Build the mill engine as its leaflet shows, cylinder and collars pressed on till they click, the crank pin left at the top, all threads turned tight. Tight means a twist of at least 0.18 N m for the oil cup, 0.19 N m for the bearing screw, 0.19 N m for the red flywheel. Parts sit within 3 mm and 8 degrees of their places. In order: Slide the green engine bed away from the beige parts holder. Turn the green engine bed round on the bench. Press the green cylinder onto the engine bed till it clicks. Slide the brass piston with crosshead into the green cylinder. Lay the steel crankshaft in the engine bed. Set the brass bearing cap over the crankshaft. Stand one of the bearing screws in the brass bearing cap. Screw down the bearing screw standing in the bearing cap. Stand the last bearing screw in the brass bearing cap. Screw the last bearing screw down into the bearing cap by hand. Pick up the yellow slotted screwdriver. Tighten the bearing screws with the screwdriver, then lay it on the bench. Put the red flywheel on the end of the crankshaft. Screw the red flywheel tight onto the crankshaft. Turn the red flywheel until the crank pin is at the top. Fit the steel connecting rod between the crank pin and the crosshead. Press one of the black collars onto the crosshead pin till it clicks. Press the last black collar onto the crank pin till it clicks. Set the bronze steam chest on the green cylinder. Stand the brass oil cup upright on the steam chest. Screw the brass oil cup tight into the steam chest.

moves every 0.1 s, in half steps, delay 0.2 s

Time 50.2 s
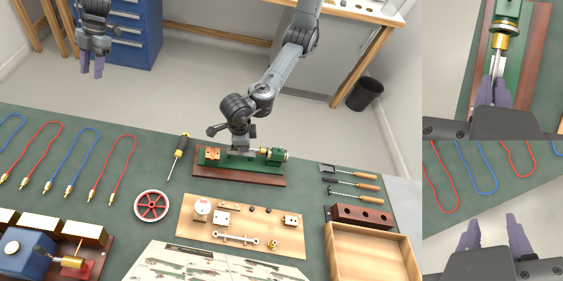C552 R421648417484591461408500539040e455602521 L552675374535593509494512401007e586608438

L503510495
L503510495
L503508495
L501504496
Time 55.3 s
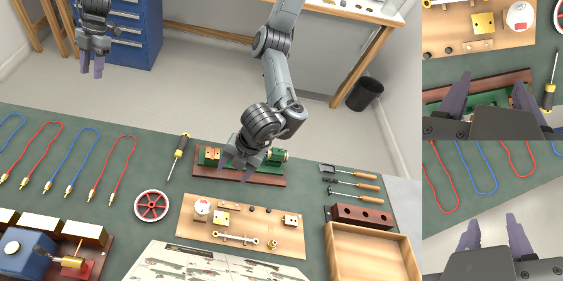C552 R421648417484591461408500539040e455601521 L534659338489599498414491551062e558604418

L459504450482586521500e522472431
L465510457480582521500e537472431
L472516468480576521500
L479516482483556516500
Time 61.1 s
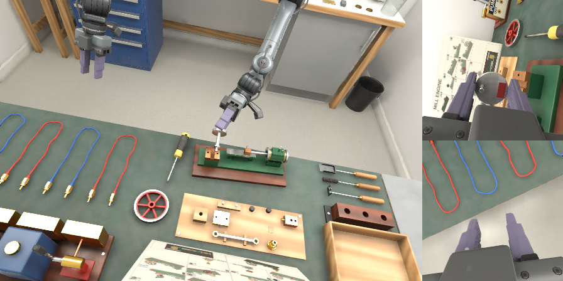C552 R421648417484591461408500539040e455601521 L526662380451520415500597522047e585593488

L490528486484496500500
L496514493
L499504496
hold
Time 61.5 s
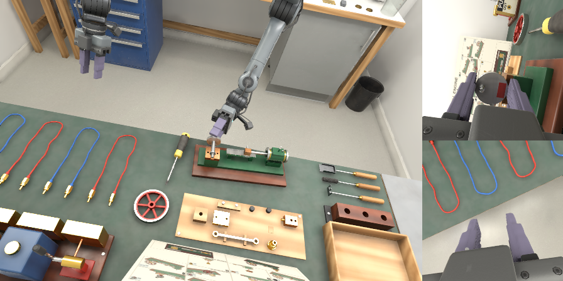C552 R421648417484591461408500539040e455601521 L523672378456501410500600501047e578601475

hold
hold
hold
L501502498
L503504495498498500500
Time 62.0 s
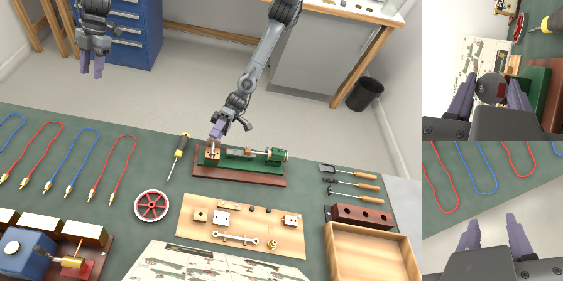C552 R421648417484591461408500539040e455601521 L523673378456501410500600501047e578601474

L502508493
L501510494
L501512496
L500512500
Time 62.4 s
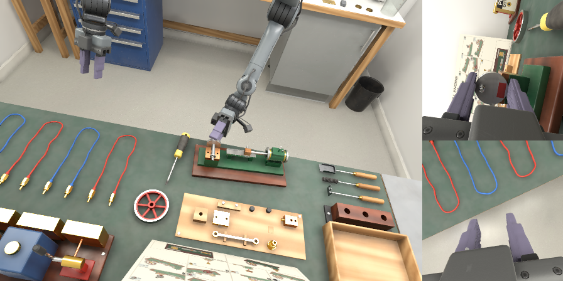C552 R421648417484591461408500539040e455601521 L523674377457500410500600500047e577602472

L500512500
L500508500
L500504500
hold
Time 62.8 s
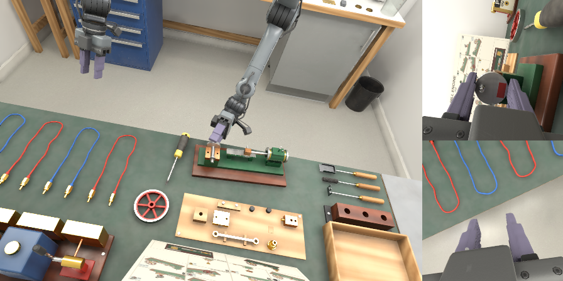C552 R421648417484591461408500539040e455601521 L523677377457500410500600500047e576603470

hold
L500502500502500500512
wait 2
L500500500
hold
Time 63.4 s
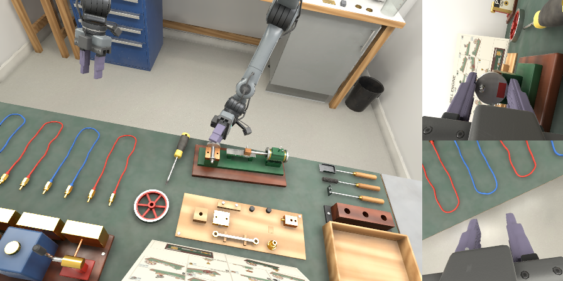C552 R421648417484591461408500539040e455601521 L523677377457500410500600500052e576603469

hold
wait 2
L504500507
L508500517
L516496531501500498500
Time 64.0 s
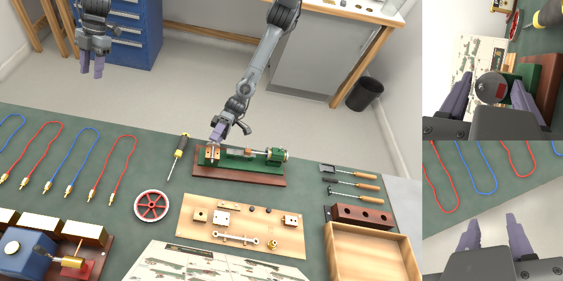C552 R421648417484591461408500539040e455601521 L523677377457500410500600501059e576603469

L523492542502500493500
L528480540505500478500
L529464528508500463500e533454578
L529454499512502448500e534452574
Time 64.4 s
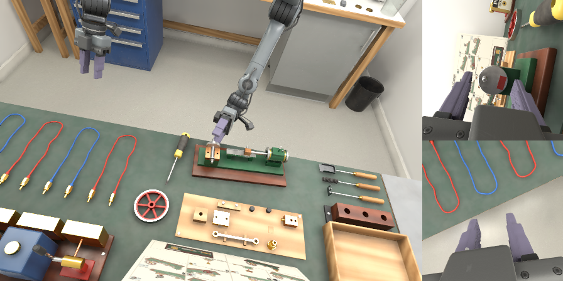C552 R421648417484591461408500539040e455601521 L526676383457502410502600502059e579601475

L523454468515506437500e533462550
L515460437517508434500
L509470420518512438500
L505478410517514444500
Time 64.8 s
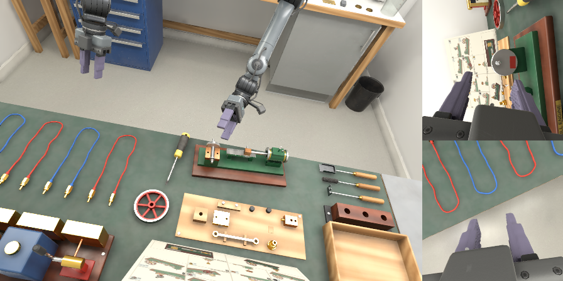C552 R421648417484591461408500539040e455602521 L532668383460527412539591510059e586591490

L503486409518516448500
L498496406519518450500
L497502404519520452500e487546402
L497510404520524456500e486544390
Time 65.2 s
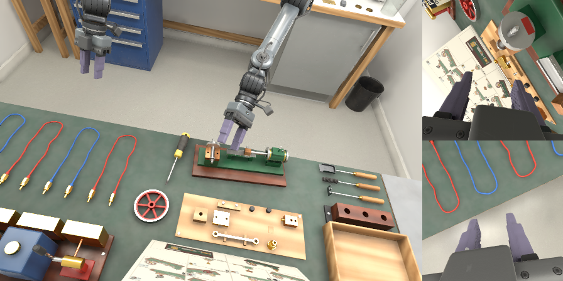C552 R421648417484591461408500539040e455601521 L534663364470554421575564515059e589596481

L496516408521524458500e487536380
L495526413523526459500e500526364
L494534417524528461500e504514357
L499546428524528463500e500502364
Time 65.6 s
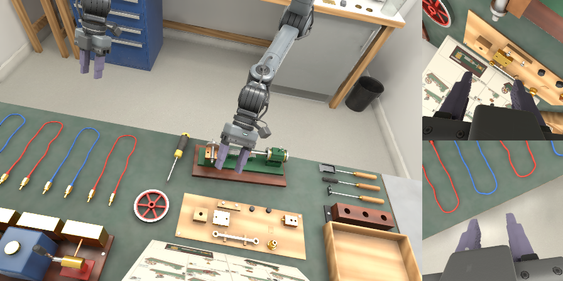C552 R421648417484591461408500539040e455601521 L534664343479573435594533507059e586606457

L500554442523526468500e492492381
L501548463517520477500
L500534482511512485500
L497520497506506492500
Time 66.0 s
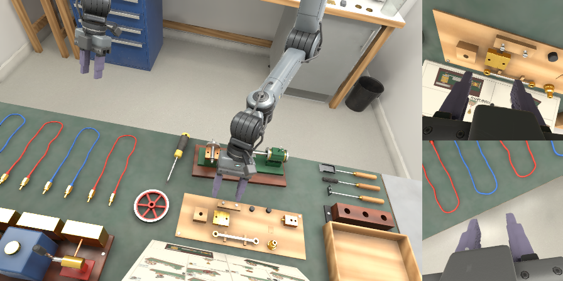C552 R421648417484591461408500539040e455602521 L533674327490588453599506490059e586607428

L498506499502502500500
hold
hold
L500510498
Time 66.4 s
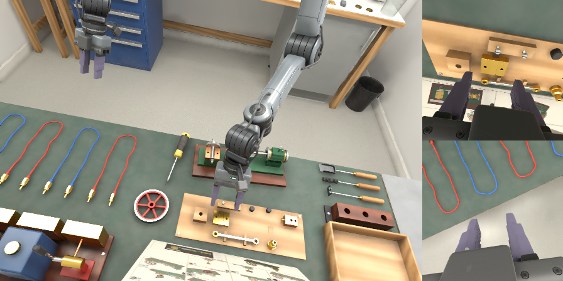C552 R421648417484591461408500539040e455602521 L533679324493591458599500484059e584606421

L500522492500498500500
L499536486
L497546480498498500500
L497544480
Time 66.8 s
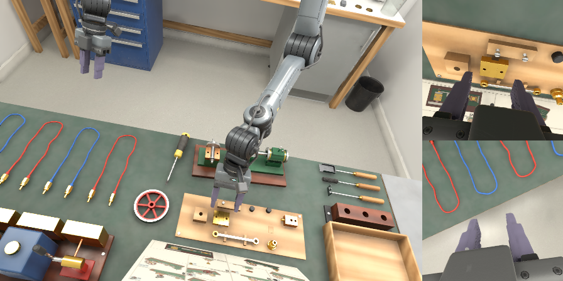C552 R421648417484591461408500539040e455602521 L533681324493591459599500485059e583606420

L498534484500498500500
L500522490
L499512496
hold
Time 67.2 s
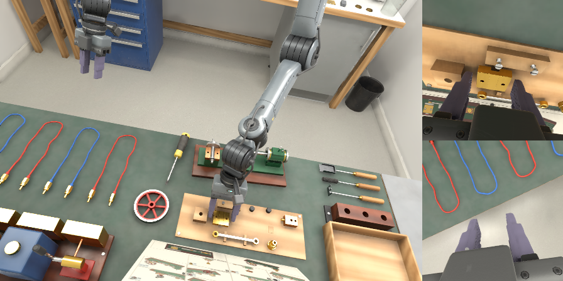C552 R421648417484591461408500539040e455602521 L532690320494591458599500486059e579604414

hold
L500500500500500500460
L500500500500500500460
L500500500500500500460
hold
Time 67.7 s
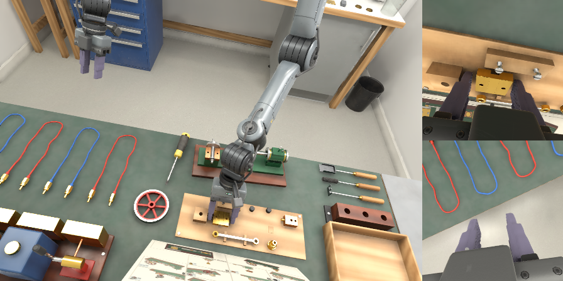C552 R421648417484591461408500539040e455602521 L532692319494591458599500486059e578604413

L500500500500500500460
L500500500500500500490
L500500500500500500490
L500500500500500500490
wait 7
L500494500
L500482502e502502510
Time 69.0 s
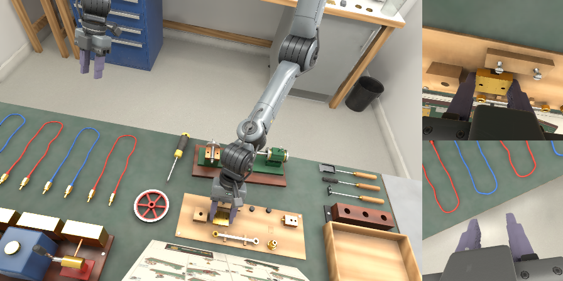C552 R421648417484591461408500539040e455602521 L532692319494590458599500486047e578604413

L499460506e511506522
L499442515e522508530
L499426531500498500500
L497420546
